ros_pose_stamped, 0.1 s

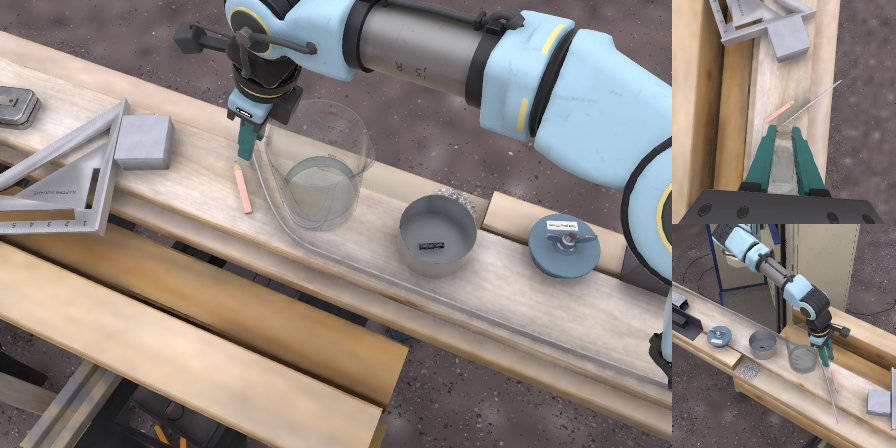R 841 42 1028, 19 19 -96, 70 -71 0, 22. Camera 425 82 1599, 42 -15 -90, -37 -93 -2
pose: {position: {x: 0.8407, y: 0.0422, z: 1.0281}, orientation: {x: -0.917, y: -0.376, z: -0.124, w: 0.053}}
gripper: {position: 0.0219}

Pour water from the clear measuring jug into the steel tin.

pose: {position: {x: 0.8396, y: 0.0399, z: 1.0408}, orientation: {x: -0.912, y: -0.374, z: -0.153, w: 0.068}}
gripper: {position: 0.0003}
